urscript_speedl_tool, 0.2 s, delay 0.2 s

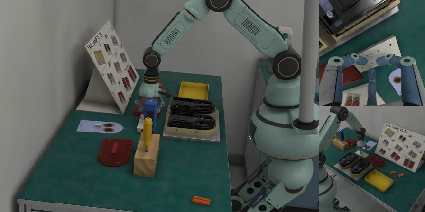R 8 821 1760, 0 100 0, -89 0 -46, 24, tips 0 -20 133, 17 10 132, -17 10 132. Base. Camera 871, 3 40 91, 100 -6 0

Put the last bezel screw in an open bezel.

speedl(in_tool([-0.005, -0.006, 0.016, 0.00, 0.00, 0.43]), a=5)
rq_move(213)
set_thumb([0.000, 0.000, 0.000])
set_index([0.000, 0.000, 0.000])
set_middle([0.000, 0.000, 0.000])
set_base([0.000, 0.000, 0.00])
